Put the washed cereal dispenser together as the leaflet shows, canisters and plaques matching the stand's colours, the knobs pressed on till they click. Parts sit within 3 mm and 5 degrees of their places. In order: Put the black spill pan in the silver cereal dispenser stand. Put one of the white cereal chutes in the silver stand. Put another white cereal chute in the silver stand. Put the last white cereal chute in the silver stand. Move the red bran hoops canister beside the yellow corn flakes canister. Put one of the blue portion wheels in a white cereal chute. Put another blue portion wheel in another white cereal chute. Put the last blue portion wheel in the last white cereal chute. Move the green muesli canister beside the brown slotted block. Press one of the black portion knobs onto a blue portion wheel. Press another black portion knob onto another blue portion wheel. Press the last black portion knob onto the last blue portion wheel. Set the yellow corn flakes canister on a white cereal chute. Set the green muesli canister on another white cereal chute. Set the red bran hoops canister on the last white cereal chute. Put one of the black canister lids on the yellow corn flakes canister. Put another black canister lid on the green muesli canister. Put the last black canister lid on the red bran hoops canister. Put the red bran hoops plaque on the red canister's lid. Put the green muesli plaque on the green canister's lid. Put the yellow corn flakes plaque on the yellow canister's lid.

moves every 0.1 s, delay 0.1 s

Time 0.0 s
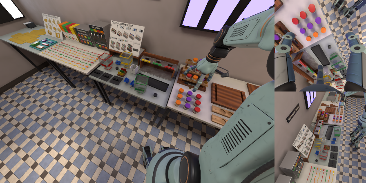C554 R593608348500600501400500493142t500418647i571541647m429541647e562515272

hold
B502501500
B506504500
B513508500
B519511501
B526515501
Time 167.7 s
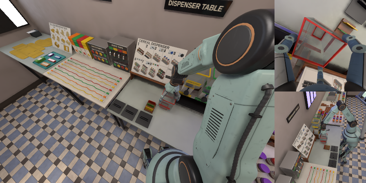C554 R560652348500600501412500548129t500427647i562536647m438536647e556524290

Rt500503500m499500500
Ri494497501m507496501
Rt500506501i487493502m514493502
Rt500510502i483490502m518490502
Rt500511502i484492502
R500498500
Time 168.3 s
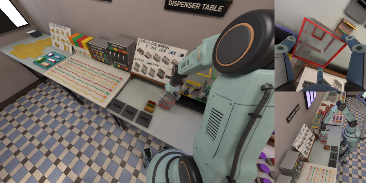C554 R560652348500600501412500548123t500430647i561534647m440534647e556524290

R500495500m516492502
R501491500
R502490499i484492502
R506491497499501500500
R509492496
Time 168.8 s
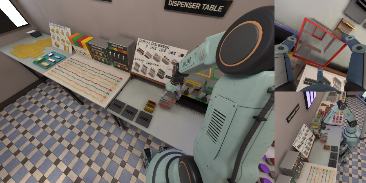C554 R561649348500600501412500548123t500431648i561534647m440534647e556523288

R510494496499501500500
R510495495498501500500
R511495495498501500500
R511494496499501500500
R511494495499502500500
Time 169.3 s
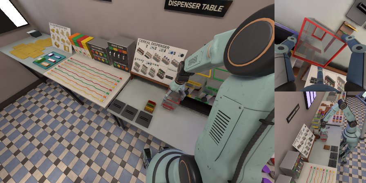C554 R567646345500600498413501550123t500431648i561534647m440534647e557522286

R511494494498502500500
R512493493
R514492493498501500500
R515491491498502500500t500509501m515491502
R516490490498502500500
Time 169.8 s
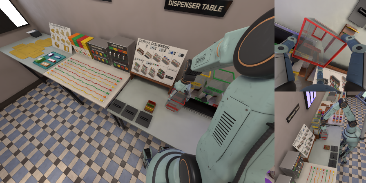C554 R574642342499600495415502552123t500431648i561534647m440534647e560520283

R518489488498503500500
R520489487498503500500
R523488486498503501500
R526486484497504501500
R529486483498505500500
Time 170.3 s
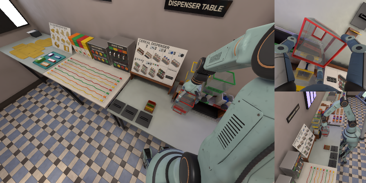C554 R585636334498600492418502557123t500431647i561534647m440533647e562518278

R531485482498505500500
R530484482498505501500
R530483483499505501500
R531482483499505500500
R530481483499505500500
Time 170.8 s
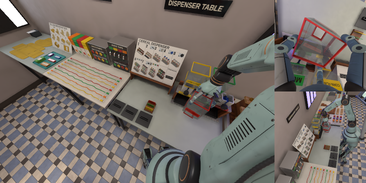C554 R602627324495599490424502565123t500431647i560534647m440533647e566515272

R530480483500505500500
R530480484500505499500
R530479484500505499500
R529478484501504499500
R528478484501503499500
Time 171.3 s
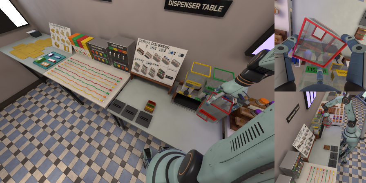C554 R619616315494599491430502572123t500431647i560534647m440533647e568514266

R527478485501503498500
R527477488501503498500i485491502m516492502
R527475492502502498500
R528475502502499497500
R527477512502496497500
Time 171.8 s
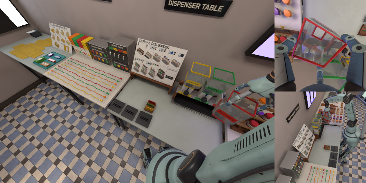C554 R634603309497600496433501575122t500430647i561533647m440533647e570513263

R526480519501494498500
R526482522501493499500
R525483525502491499500
R524485527502490499500
R522488529501490499500
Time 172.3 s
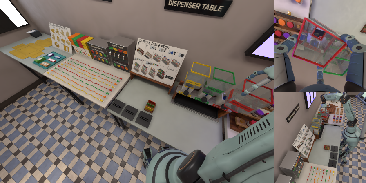C554 R649593320500600498424501565122t500430647i561533647m440533647e579517268

R520490530501490500500
R517492528501490500500
R514494525501491500500
R510496518501493500500
R506498513501495500500
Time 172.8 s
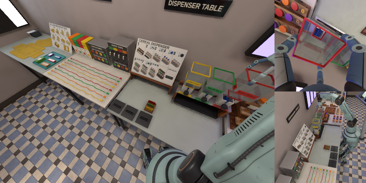C554 R658588335500600499413500550122t500430647i561533647m440533647e591527279

R503499507
hold
hold
hold
hold
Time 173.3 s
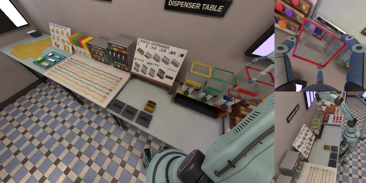C554 R659588338500600500412500547122t500430647i561533647m440533647e594530281

R500504500500500499500
R501509500500500498500
R501513500i484492502m515491502
R500517500
R500520500
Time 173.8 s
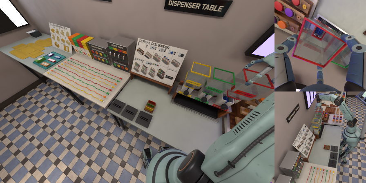C554 R660593338502600500412501547122t500430647i561533647m440533647e593529281

R500520500
R499517500
R499513500
R500506500
hold
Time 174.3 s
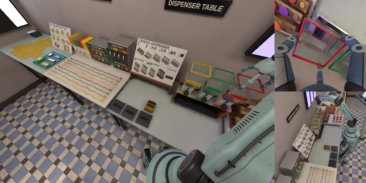C554 R660602338502600500412501547122t500430647i561533647m440533647e593530282

hold
Rt500507501i489494502m511494502
Rt500502501i496498501m504498501
Rt500499500i501501500m499500500
Rt500497500i503502500m497502500
Rt500495500i504502500m496503500
R500498500t500492500i507505500m493505500
R500491500i504504500m495504500
R500484500m498503500
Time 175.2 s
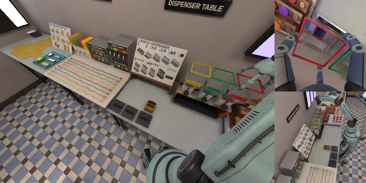C554 R660602338502600500412501547136t500423647i567537647m434536647e593530282

R500482500
R500483500t500501500
R500489500
R500496500
Rt500500499
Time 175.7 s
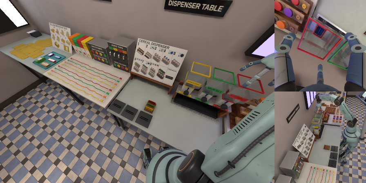C554 R660594338502600500412502547142t500421647i569539647m432539647e593529281

hold
R499500499t500505500i495498500m505497500
R495496493t500512500i490495500m510494500
R489491485t500511500i491495500m510494500
R476488476t500508500i491495500m509495500
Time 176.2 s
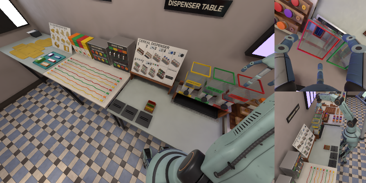C554 R658592336502600500412502547125t500430647i561536647m439535647e592528280

R462489472t500505500i491495500m510495500
R448495476t500504500i491495500m510495500
R439503483500500501500t500505500i491495500m510494500
R436510491t500507500i491494500m510494500
R435514496t500508500i491494500m510494500
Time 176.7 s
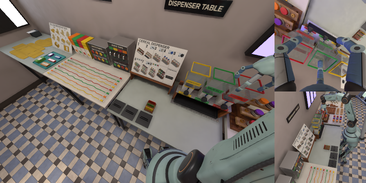C554 R633590324502600501412501547098t500439647i548528647m454527647e572514266

R435518500t500509500i491494500m510494500
R435520502t500508500i490494500m510494500
R437521505t500508500i489494500m511494500
R437522507t500511500i489494500m511494500
R436524508t500512500i488494500m511493500
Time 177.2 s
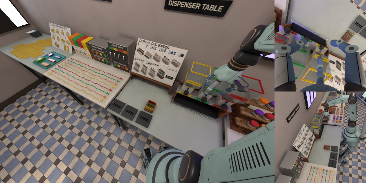C554 R597601325502600500412501547065t500452647i533519647m469518647e556509255

R437524509t500512500i490494500m505497500
R436524509t500513499i494497499m505497499
R437524509t500513499i497498499
R436524509t500503499i494497498m506496498
R436524510t500503500i499499500m501500500
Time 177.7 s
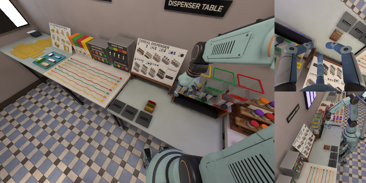C554 R561614329502600500412501547036t500472646i522513646m478513646e553509253

R437524510t500502499i497498499m503498499
R436525510t500507498i493496497m507496497
R436524510t500501500i499500500m501500500
R436524510t500503500i496498499m504498499
R435526510t500499501i505503502m495503502
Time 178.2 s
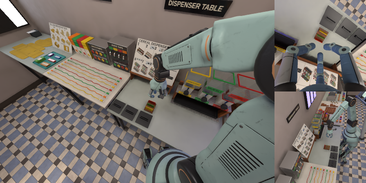C554 R527627334502600500412501547026t500476645i517510645m483510645e548512266

R436526510t500499501
R437527510m495503502
R437530510
R438532509500500502500
R440535509i501500500
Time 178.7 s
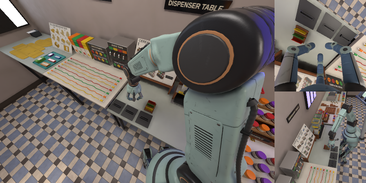C554 R492642338501600500412501547033t500475646i521512646m479512647e532522282

R443539509
R447543509
R456547507
R468548505
R482539504
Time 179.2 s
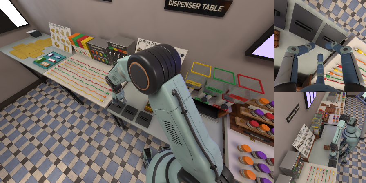C554 R465665342500600499412501547034t500475646i522512646m479513647e511542295

R492527502
R498513501
R500504501
R500501501
hold
hold
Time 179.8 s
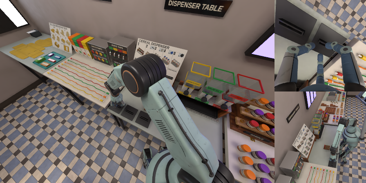C554 R462675343500600500412500547034t500475646i522512646m479513647e505551299

hold
R500504499
R499509499500499500500
R499515499
R499519499
R500517499
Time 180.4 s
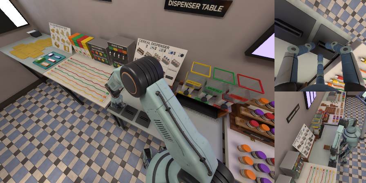C554 R461680342500600500412500547034t500475646i522512646m479513647e504553300

R500512500
R500506500
hold
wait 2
R500501500t500505500i496498500m505497500
hold
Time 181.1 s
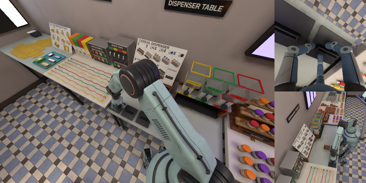C554 R461684342500600500412500547034t500475646i522512646m479513647e503556302

R500501500t500505500i496498500m505497500
R500501500t500505500i496498500m505497500
R500502500t500505500i496498500m505497500
Rt500505500i496498500m505497500
Rt500502500i496497500m501499499
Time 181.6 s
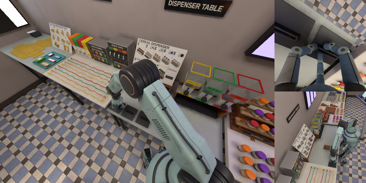C554 R461685342500600500412500547019t500483647i516509647m485509647e503557302

Rt500511495i485491492m516491491
Rt500522486i472484478m530483477
Rt500526482i467482472m534481471
R500499500t500524484i468484474m533483472
R500492500500500499500m533483473
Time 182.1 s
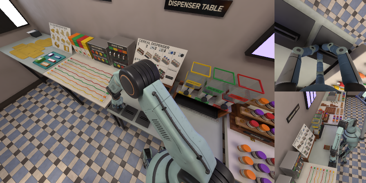C554 R461685342500600500412500547011t500488644i513506645m488506646e503557302

R502484500500501499500t500522486
R513473498500503500500
R526463497500506500500
R537458495500513500500t500524484i465483471m536482469
R544457494500520500500t500525482i464482468m537482466
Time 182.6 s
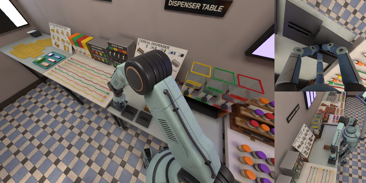C554 R469671341500600500415500553010t500488644i513506645m488505646e508547299

R548457494500529500500
R550457493500537499500t500525483
R550457493500540499500
R551456493500543499500
R551457493500544499500
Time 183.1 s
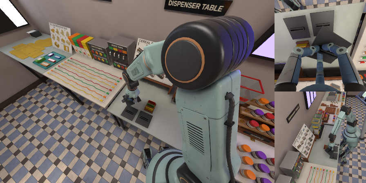C554 R496647337500600501463499593010t500489643i513506645m488506646e529526287

R551458494499544500500t500523485i463483468m538482466
R551457494499544500500
R551457494500545499500
R552457494500545499500
R552458495500544499500
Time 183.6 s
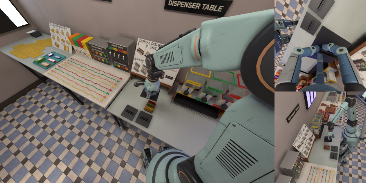C554 R524624334500600501544499590009t500490643i513507645m488506646e546513268

R553458496499544499500
R553458499499544499500
R554460503500544499500i463483466m538483465
R554462506500544499500
R555464511500544499500
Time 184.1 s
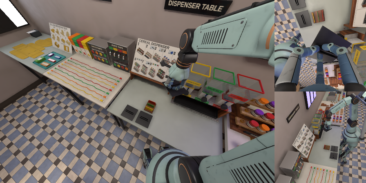C554 R553602333499600501596501529009t500490643i513507645m488506646e552509252

R556467517500543499500t500522486m539483465
R554473525499537499500
R551479533499530498500
R545488539500522498500
R537495540500514499500t500521487i462484466m539483464
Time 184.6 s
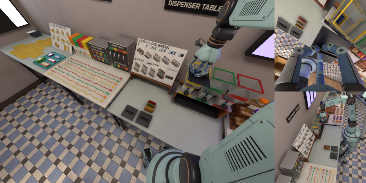C554 R582587346500600500592500462009t500490643i513507645m488506646e556511261

R526500533500507499500
R515502522500503499500
R506501510
hold
hold
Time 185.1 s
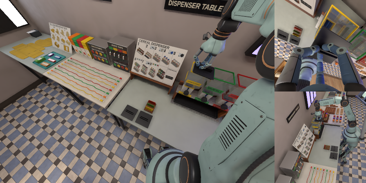C554 R592587358500600500588499453009t500490644i513507645m488506646e563517276

R502501506500500499500i461484465m540483463
R505503513499499497500
R508506521498499495500
R510508525498499495500t500520488
R509510522498499496500
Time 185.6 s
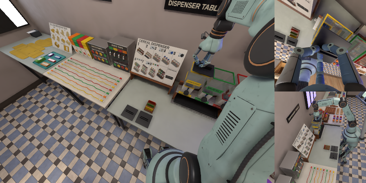C554 R594588365506600498588494454009t500490644i513507645m488506646e564520282

R507512516498500496500
R503512508
R501511502
R500509500t500519488i461484464m540484462
R500508500
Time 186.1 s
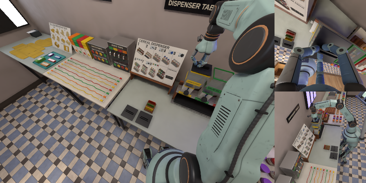C554 R597595370510599495588489454010t500490644i513507645m488506646e566526290

R500506500i461484465m540484463
Ri462485466m539485465
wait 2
R500501500t500510495i478491486m522490486
R500499500501500500500t500499500i499500500m501500500
R500497500t500498500i501501500m499501500
R500496499t500496500i503502500m497502500
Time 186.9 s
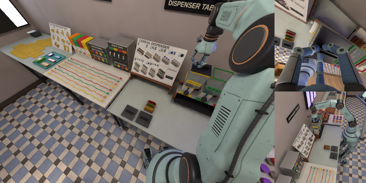C554 R597595370510599496588489454012t500489644i514507646m487506646e566525290

Rt500491501i506504500m493505500
Rt500490502i507505500m492506500
Rt500492502i505503501m494504501
hold
R500499500t500498500i500500501
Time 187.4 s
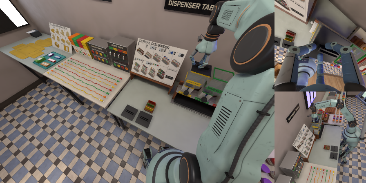C554 R597594370510599497588490454032t500478646i522512646m479512646e566525290

R500492500499500499500t500498500
R498485498
R490483487
R480483475
R466493466500500501500
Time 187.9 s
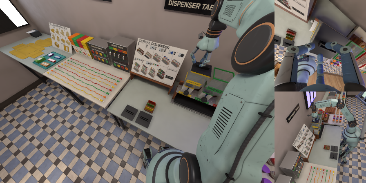C554 R595589368511599496588488454034t500475646i522512647m478513647e564523287

R454506464
R448519468500500501500
R446529474500500502500
R447535480
R449538485500500502500
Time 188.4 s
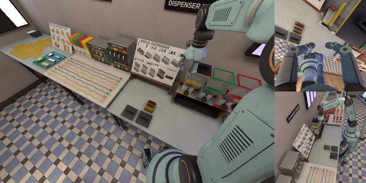C554 R570595351509599497588490454034t500475646i522512647m478513647e555513269

R449542487501500502500
R450542489501500502500
R450543490500501503500
R451544492500501503500
R451545493501500503500
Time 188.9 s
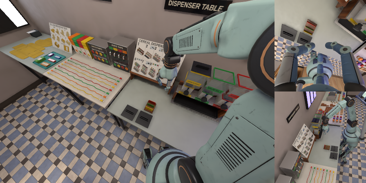C554 R542617344507600497588492454034t500475646i522512647m478513647e549514270

R451545492
R451545492501500502500
R451546493501500503500
R451546493
R451546493501500502500
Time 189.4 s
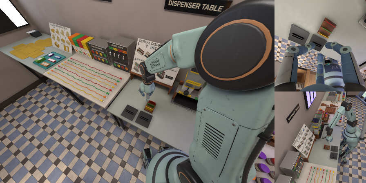C554 R515642339504600498589496454034t500475646i522512647m478513647e539521282

R451544493502500502500
R451545493501501503500
R454542494
R459538495
R469529496501500501500
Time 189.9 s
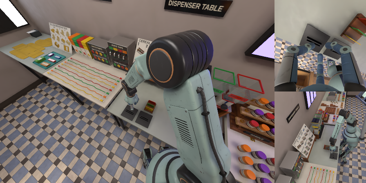C554 R488667335501600499588498453034t500475646i522512647m478513647e520535294

R481518498
R491508499
hold
hold
hold
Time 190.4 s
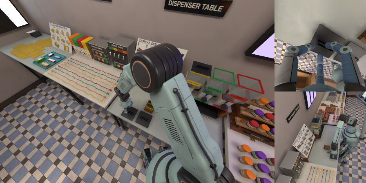C554 R478676333501600500588499453034t500475646i522512647m478513647e513542297

R499509500
R498517500500499501500
R498519500
R499518500
R500511500
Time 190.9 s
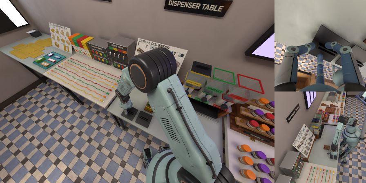C554 R478683333500600500589500454034t500475646i522512647m478513647e511546299

hold
R500500500
hold
Rt500504501i495497500m505497500
R500500500501500500500
R500501500t500505500i494497499m505497499
Rt500506500i494497500m505497500
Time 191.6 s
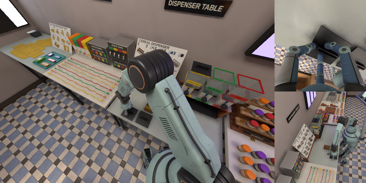C554 R478684333500600501589501454027t500478647i519510647m481511647e510548300

R500501500t500506500i495497500m505497500
R500501500t500506500i495497500m504498500
R500502500t500506499i499500499m501500499
Rt500507497i490495495m510495495
Rt500518489i475486482m525486483
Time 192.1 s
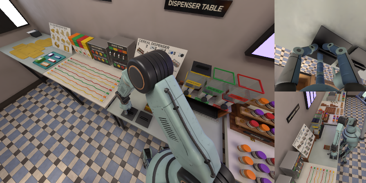C554 R478685333500600501589501454016t500485647i514508648m485508647e510548301

R500500500t500527481i463479468m537479469
Rt500528479i462479464m538479465
R500498500t500526481i462481466
R500492500m538482467
R502483500500501499500t500525483i462482466
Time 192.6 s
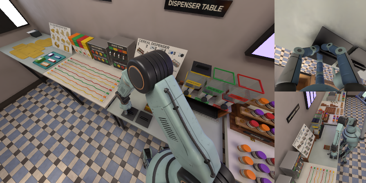C554 R478685333500600501589501454009t500490644i512505646m487505645e510548301

R515474499m538482466
R531466498499500500500
R544460498
R550457497
R553456497t500524484i461483466
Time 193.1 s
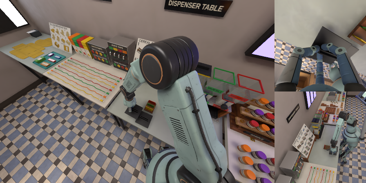C554 R490670333500600500588500453008t500490644i512505646m487506645e521535294

R554457497
R553458498
R553458498t500523484i461483465m539483466
R554458498
R554458498
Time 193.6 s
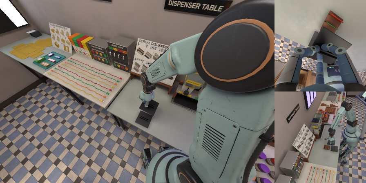C554 R519646331499600501588501453008t500491644i512505646m487506646e541518278

R554458497
R554457498t500523485i460483464m539483465
R553459498
R554458499
R554459499
